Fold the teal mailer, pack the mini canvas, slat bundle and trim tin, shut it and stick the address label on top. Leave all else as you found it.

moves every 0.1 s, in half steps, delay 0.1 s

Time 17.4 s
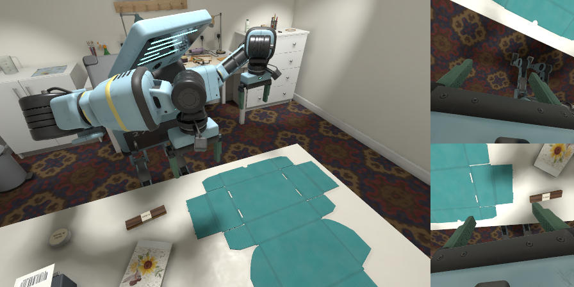C538 R483593348500600500413500451110e407551347 L533593436500600500413500451110e544552512

hold
E490501
E465504
E433507
E406510
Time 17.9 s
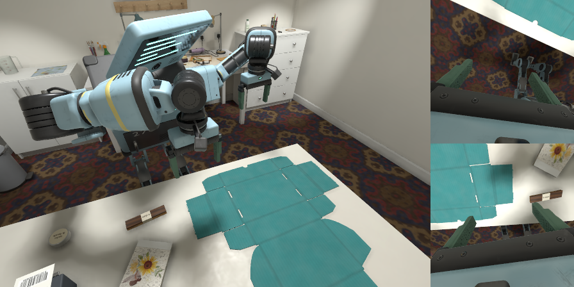C538 R483593348500600500413500451110e407551347 L533593436500600500413500451110e544552512

E396511
E406510
E435507
hold
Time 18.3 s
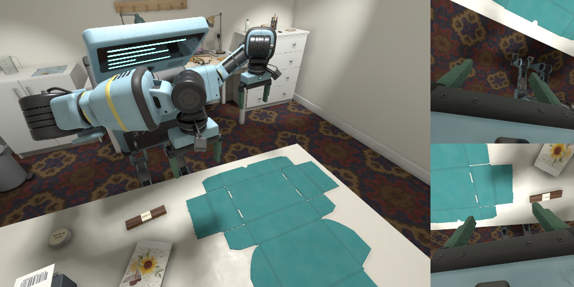C538 R483593348500600500413500451110e407551347 L533593436500600500413500451110e544552512

hold
hold
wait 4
B500501500
B500504499
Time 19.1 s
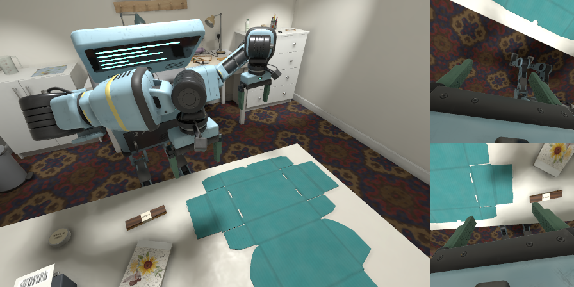C538 R483593348500600500413500451110e407551347 L533593436500600500413500451110e544552512

B499508498
B498513497
B498517496
B498520495
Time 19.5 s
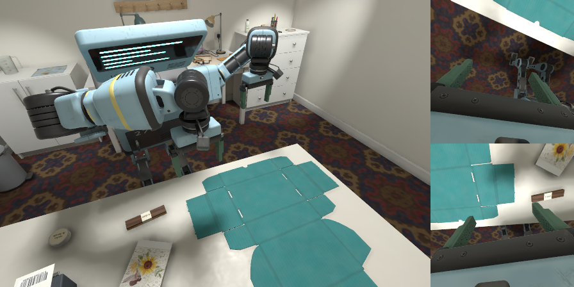C538 R485593349500600500412500452110e409551349 L535593437500600500412500452110e547552513

B498523494
B498526494
B497529493
B497531492
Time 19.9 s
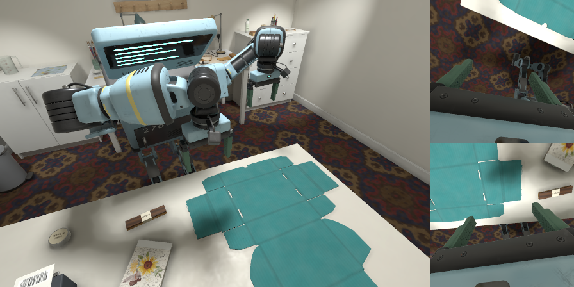C538 R491593354500600500412500453110e416551355 L543593441500600500412500453110e556552516

B497533492
B497535492
B496536491
B496537490
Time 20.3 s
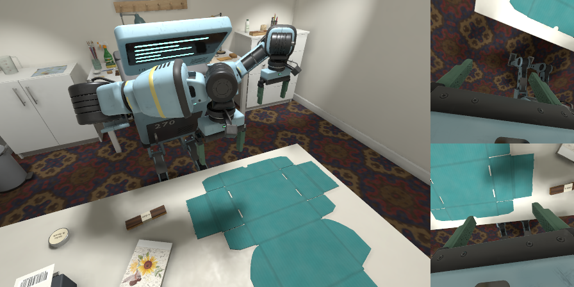C538 R501593360500600500411500455110e425551363 L555593446500600500411500455110e569552521

B496538491
B497538491
B497537491
B496536491
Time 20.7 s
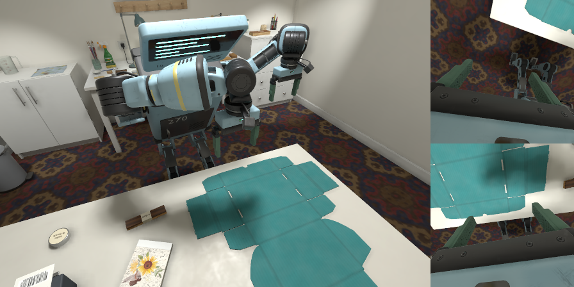C538 R512593367500600500409500458110e436551372 L568593452500600500409500458110e585552526

B496535491
B497534492
B497532492
B497530493
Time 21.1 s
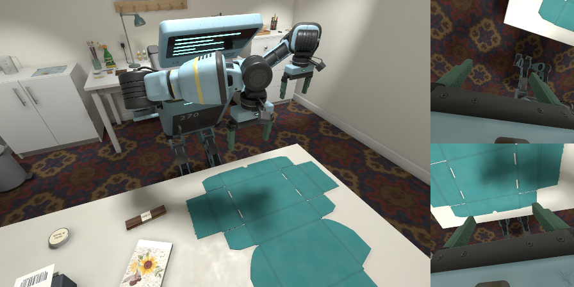C538 R522593374500600500408500460110e447551381 L581593457500600500408500460110e599552530

B497527493
B498524494
B498521495
B498517496
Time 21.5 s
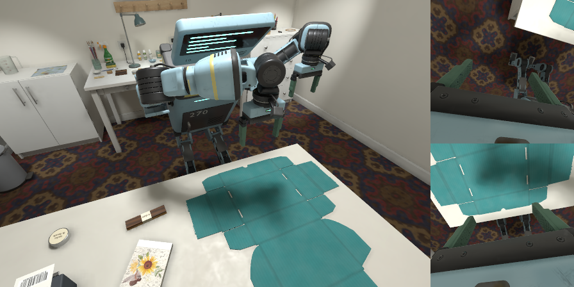C538 R530593378500600500407500462110e455551387 L591593460500600500407500462110e611552533

B499513497
B499510498
B499506498
hold
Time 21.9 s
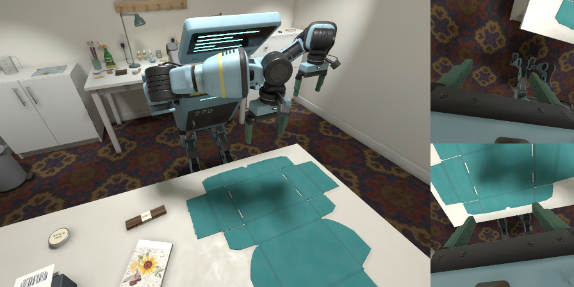C538 R535593381500600500407500463110e460551390 L596593462500600500407500463110e617552535

hold
hold
hold
hold
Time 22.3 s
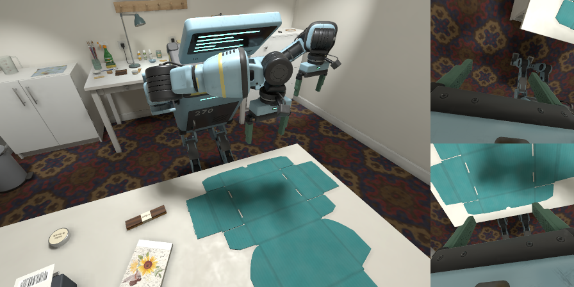C538 R535593381500600500407500464110e460551390 L596593462500600500407500463110e617552535

R500498500
R500490500e501502496 L500492500e497490501
R499478502e502500494 L500478500e496474505
R499466502e503490497 L499466502e494460504
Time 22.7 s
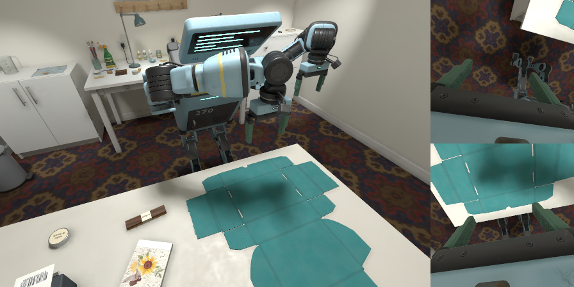C538 R535592381500600500407500464110e460551390 L597592462500600500407500464110e617551535

R500456500498500499500e504482500 L499456502498500499500e491452505
R502446501e507474503 L500446500e490446505
R501448503e507468505 L500448500e490446503
R500456500e504468506 L500456500e495452502
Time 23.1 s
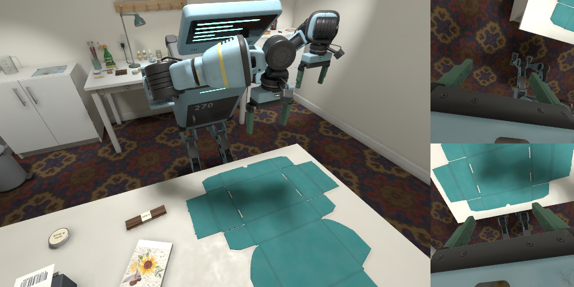C538 R535582381501600499407500464110e461547390 L596582462500600499407500463110e615541536

R501460498e502468505 L500460500e495454502
R500458500e502468505 L500460500e495454502
R499458502e502466505 L500458500e495454502
R500460500e502466507 L500460500e495454502
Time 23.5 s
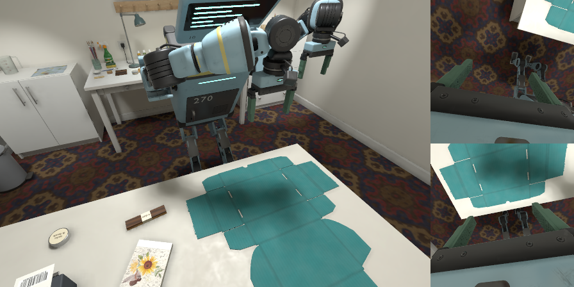C538 R535572381501600499407500464110e462540391 L596573462500600499407500463110e614530537

R500460500e502466507 L500460500e494454504
R500462500e502466507 L500464500e497456503
R500462500e503466508 L500462500e497454503
R500462500e503466510 L500462500e495450502
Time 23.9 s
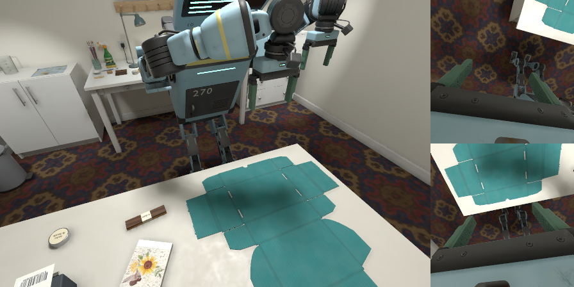C538 R535563381501600499407500464110e462532393 L596564462500600499407500463110e613520537

R500466500e503466510 L500464500e495450502
R501476498e501472509 L501472498e497452501
R501490498e502484505 L501486498502500501500e501464498
R501502498502500501500 L501500498
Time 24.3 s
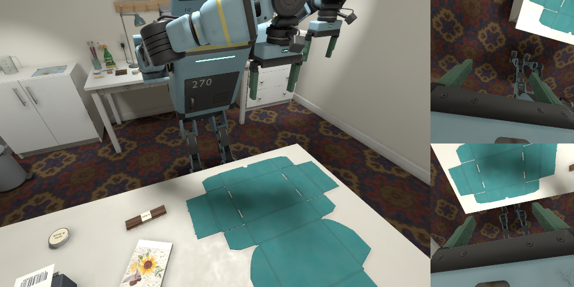C538 R535555381500600499407500464110e463525395 L596556462500600499407500463110e612509538

R501506498
hold
hold
hold
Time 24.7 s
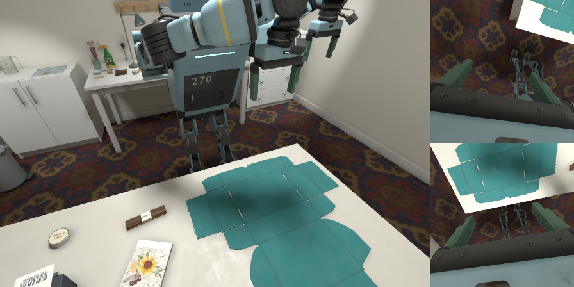C538 R535556381500600500407500464110e463525395 L597556462500600500407500463110e612507537

hold
L503500497498500499500
L508502495496500499500
L514504491494500500500
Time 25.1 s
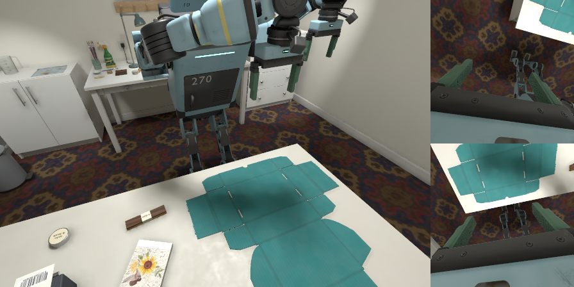C538 R535556381500600500407500464110e463525395 L597556462500600500407500463110e612507537

L518506486491500501500e504510506
L524510482487500499500e503512508
L532512478486500497500e508518507
L538514474484500496500e512524507
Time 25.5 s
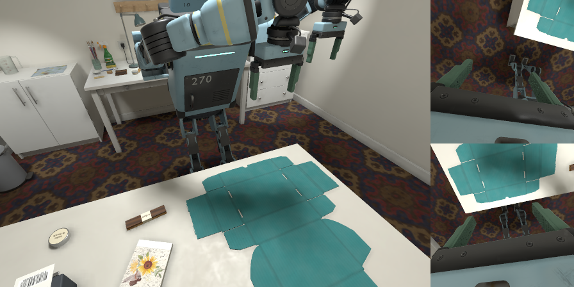C538 R535556381500600500407500464110e463525395 L601558459500600493407498464110e613510538

L544518470480500496500e512528509
L550522466478502496500e513532510
L553522463477502493500e514536508
L558524461476502491500e514538508
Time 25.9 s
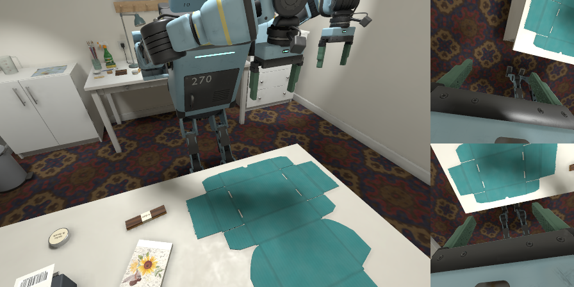C538 R535556381500600500407500464110e463525395 L610562452503598479407495465110e616516540

L563528460475504488500e515544506
L566532457475506486500e517548507
L565536455474508483500e516550502
L564538452475508482500e515550500
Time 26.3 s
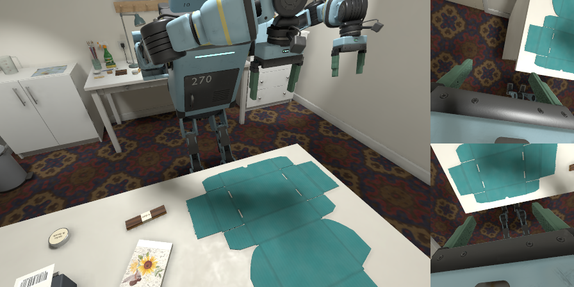C538 R535556381500600500407500464110e463525395 L624568443509592461405496469110e620525541

L562540451474510479500e515558500
L559542448475514477500e515560495
L554542444476518473500e514556486
L547544441476522467500e512558485
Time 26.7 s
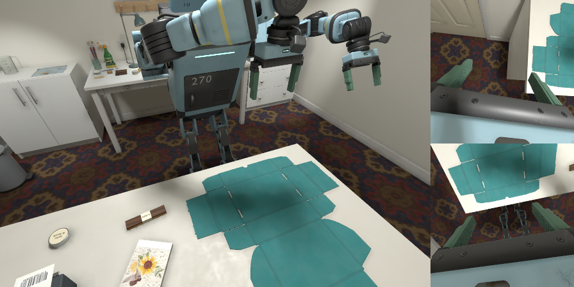C538 R535556381500600500407500464110e463525395 L637576432518580443403505477110e623538540

L537538437477524461500e512558481
L528530434478528457500e508558473
L521524431480532452500e509552471
L512512430481534445500
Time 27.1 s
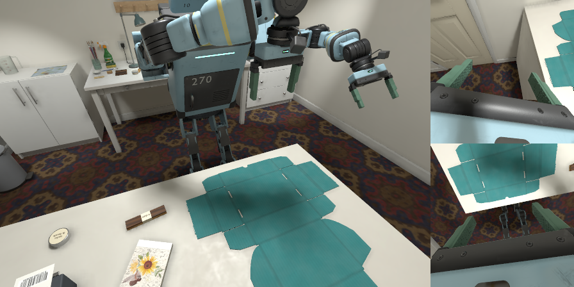C538 R535556381500600500407500464110e463525395 L646585418525563426405530493110e626551535

L499502425482538437500
L490496425484540431500e504544463
L482486426485540428500e503536458
L470480428485540423500e502534458
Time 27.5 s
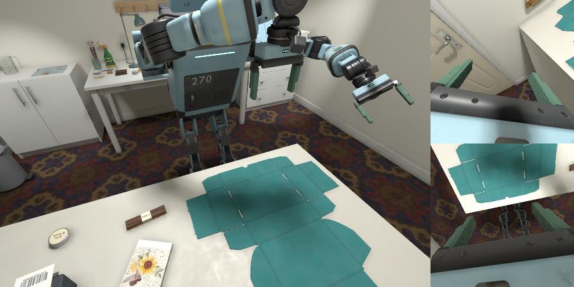C538 R535556381500600500407500464110e463525395 L646586402525539412428569511110e627562528

L459478430484540419500e500530457
L447476432486540415500
L436478434487540411500
L425484439486540411500
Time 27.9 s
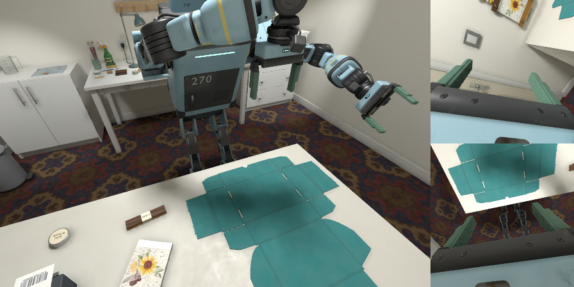C538 R535556381500600500407500464110e463524395 L637581387512516402487598514110e627568517

L415488443485542406500
L408496449485542406500
L402504453483542405500
L398516460483544405500
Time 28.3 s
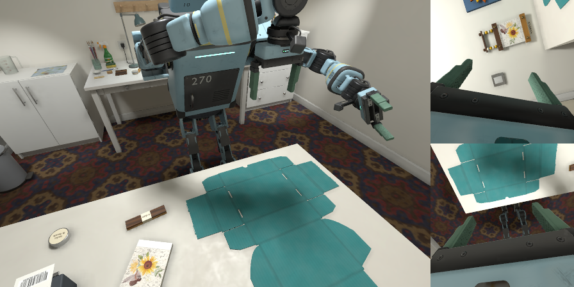C538 R535556381500600500407500464110e463525395 L619579375487504401556583496110e626572506

L397526466483544407500
L403534473483544407500
L407542479483546407500
L418548485484546410500
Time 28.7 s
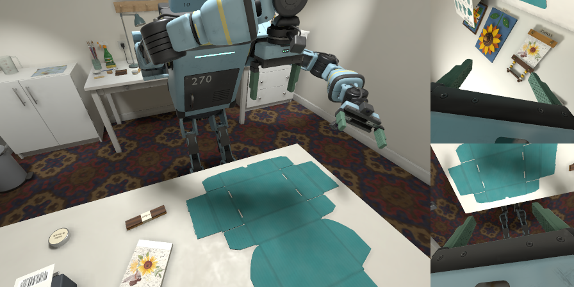C538 R535556381500600500407500464110e463525395 L596585367458510410589524461110e624573493

L426556491485546412500
L438558493486548415500
L452558496487548418500
L466558500488548420500
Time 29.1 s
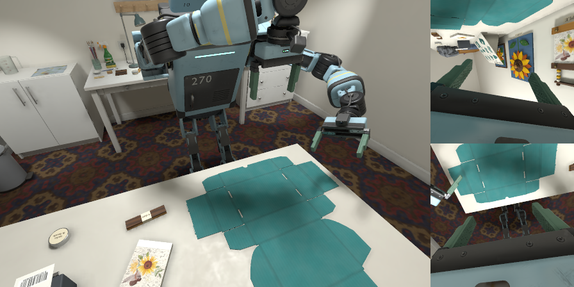C538 R535556381500600500407500464110e463525395 L580597365442534426564462433110e621570482

L478558500489546423500
L492554499490544425500
L504548500493544429500
L515542500496544432500
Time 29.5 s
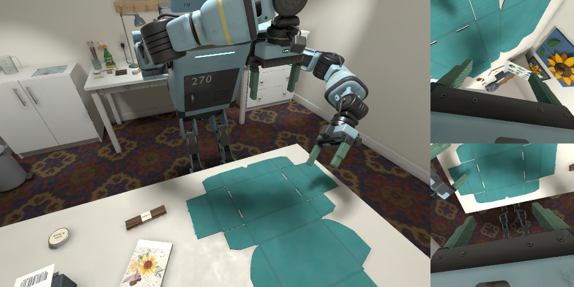C538 R535556381500600500407500464110e463525395 L576610365447562442505434425110e617566472

L522534500497540437500
L529526498500538440500e482484469
L533520498501534442500
L536514497501530447500
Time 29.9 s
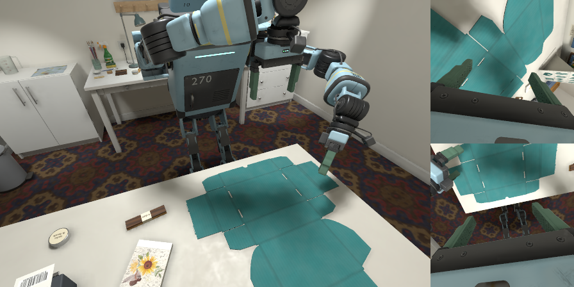C538 R535556381500600500407500464110e463525395 L581618365466582455450443435110e613562464

L536506495504528452500
L536502495504526457500
L534498494505522461500
L533494493505518465500e487490484
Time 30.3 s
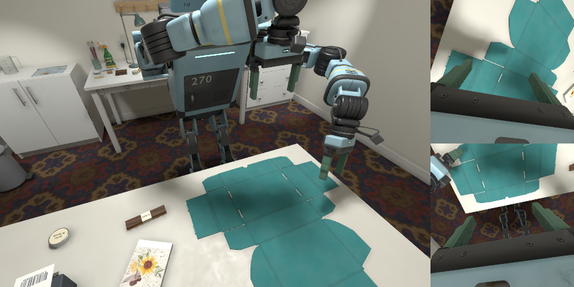C538 R535556381500600500407500464110e463525395 L589620364489592462420469449110e610557459

L529492496503516469500e490494487
L525492497504514474500e491492490
L521490495504510478500
L516494498502508484500
